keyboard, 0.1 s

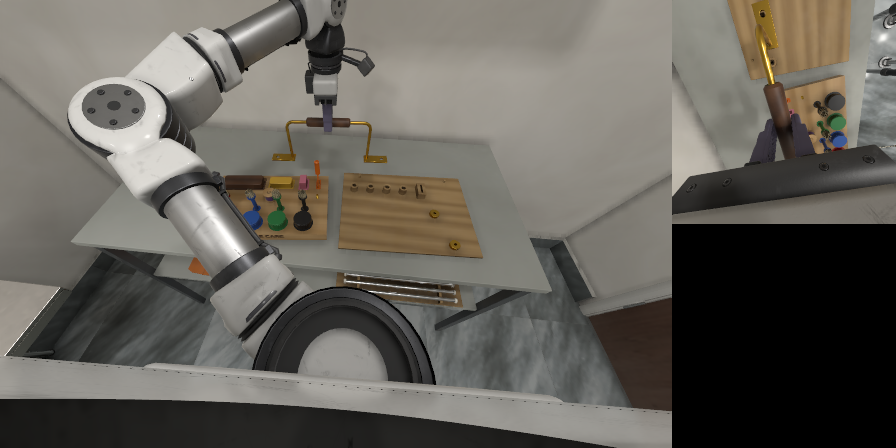R -19 325 528, 1 100 0, -3 0 -100, 21. Base. Head 4 56. Camera 596, 0 83 56, 100 0 0

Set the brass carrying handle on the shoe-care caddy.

> a22 f2 s6 x6
